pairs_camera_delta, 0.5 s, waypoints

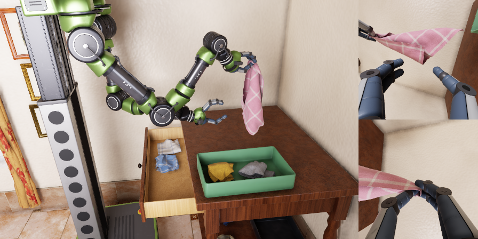R 317 -252 1179, 84 -10 54, 10 -94 -34, 0, tips 0 -6 146, 12 2 147, -12 5 147. L 211 -48 1331, 95 -28 -16, 32 85 41, 60, tips 0 39 146, 12 -38 147, -12 -38 147. Base. Camera 1542, -5 -90 -43

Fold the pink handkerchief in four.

R: position x=-13 y=-3 z=+8 rotation rx=+0.2 ry=+3.4 rz=+1.8 thumb thumb_x=+0 thumb_y=+17 thumb_z=-9 index index_x=+0 index_y=-13 index_z=-6 middle middle_x=+0 middle_y=-14 middle_z=-7 | L: position x=-1 y=-3 z=-2 rotation rx=-0.1 ry=-6.0 rz=-8.3 grip=+1 thumb thumb_x=+0 thumb_y=+0 thumb_z=+0 index index_x=+0 index_y=+0 index_z=+0 middle middle_x=+0 middle_y=+0 middle_z=+0 | base forward=+0 left=+0 turn_left=+0.0
